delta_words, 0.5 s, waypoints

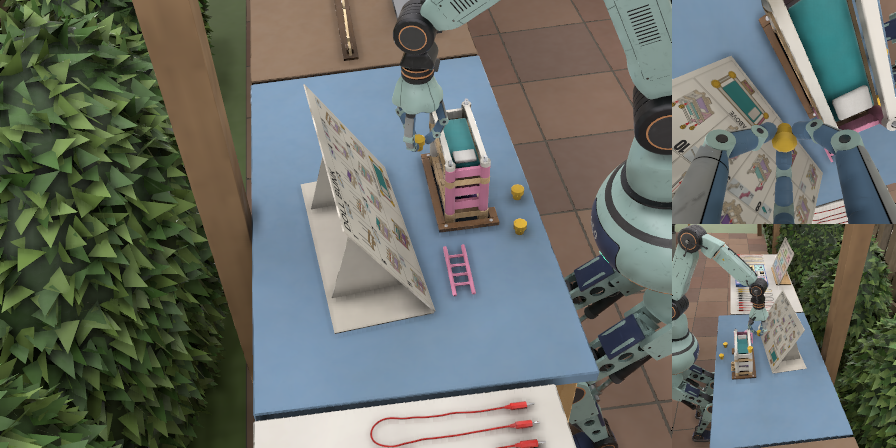R 66 981 1181, -1 100 0, 59 1 -81, 20, tips 0 -17 146, 16 9 146, -17 9 146. Base. Camera 1164, -7 71 70, 100 10 0

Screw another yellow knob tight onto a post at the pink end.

R right 56 up 25 near 63 ccw 31 tipright 1 close 15t500511495i485493492m516493492 B500500500
